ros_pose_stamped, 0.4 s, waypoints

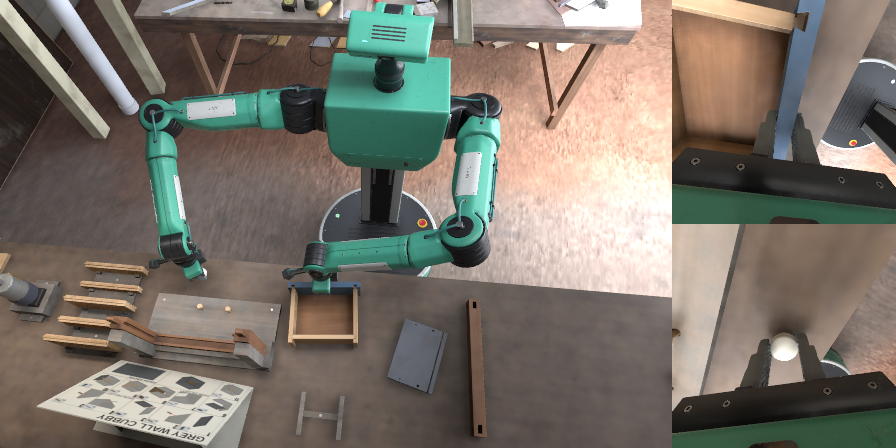R 476 -558 29, -1 0 -100, -82 -57 1, 30. L 490 -142 74, 0 0 -100, -99 -12 0, 18. Base. Camera 899 13 1269, -46 -11 -88, -13 99 -5
right_pose: {position: {x: 0.4758, y: -0.5580, z: 0.0291}, orientation: {x: 0.886, y: -0.463, z: -0.002, w: 0.003}}
right_gripper: {position: 0.0303}
left_pose: {position: {x: 0.4899, y: -0.1424, z: 0.0745}, orientation: {x: 0.748, y: -0.663, z: -0.001, w: 0.001}}
left_gripper: {position: 0.0176}
base: {forward: 0.0000, left: 0.0000, turn_left: 0.000}

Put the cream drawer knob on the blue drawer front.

right_pose: {position: {x: 0.4818, y: -0.5327, z: 0.0860}, orientation: {x: 0.884, y: -0.467, z: 0.000, w: 0.003}}
right_gripper: {position: 0.0001}
left_pose: {position: {x: 0.4971, y: -0.1378, z: 0.1172}, orientation: {x: 0.749, y: -0.663, z: 0.000, w: 0.001}}
left_gripper: {position: 0.0001}
base: {forward: 0.0003, left: 0.0003, turn_left: 0.000}
